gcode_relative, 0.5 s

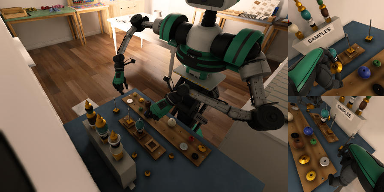R 380 -273 75, -13 23 -96, 81 59 3, 37, tips 16 9 119, 15 80 110, 6 43 74, -10 40 66, -21 39 59. L 413 24 111, -2 -28 -96, -98 19 -3, 20, tips 17 -22 107, 17 -70 108, 6 -45 63, -10 -43 55, -22 -41 51. Base. Camera 797 381 702, -50 -56 -66, -75 66 1

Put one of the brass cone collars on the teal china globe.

T1 G91 G1 X0.0 Y0.0 Z0.0 A0.0 B0.0 C0.0 S29.6
T1 M100 (thumb) -1.2 2.9 2.4
T1 M100 (index) 0.6 -4.1 0.4
T1 M100 (middle) 0.1 0.3 -2.3
T1 M100 (ring) 0.1 -0.1 -1.5
T2 G91 G1 X68.2 Y15.3 Z32.4 A0.5 B-0.1 C8.9 S4.9
T2 M100 (thumb) 0.1 -3.0 -2.0
T2 M100 (index) 0.2 3.0 -2.0
